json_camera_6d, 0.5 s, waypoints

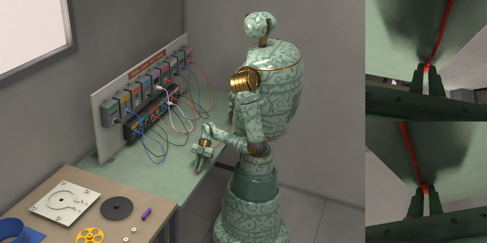R 378 -66 2589, 29 36 88, -89 -23 39, 11. L 75 244 2066, -29 95 -10, 90 23 -38, 11. Base. Camera 1290, 0 -86 -51
{"right": {"position": [0.378, -0.066, 2.589], "rotation": [-0.344, 0.903, -0.258, -0.893, -0.230, 0.388], "gripper": 0.011}, "left": {"position": [0.075, 0.244, 2.066], "rotation": [0.336, 0.202, 0.920, 0.897, 0.229, -0.378], "gripper": 0.011}, "base": [0.000, 0.000, 0.000]}

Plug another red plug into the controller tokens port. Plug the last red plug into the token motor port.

{"right": {"position": [0.376, -0.102, 2.566], "rotation": [-0.340, 0.904, -0.259, -0.893, -0.224, 0.390], "gripper": 0.000}, "left": {"position": [0.077, 0.206, 2.046], "rotation": [0.335, 0.202, 0.920, 0.898, 0.228, -0.377], "gripper": 0.000}, "base": [0.000, 0.000, 0.000]}
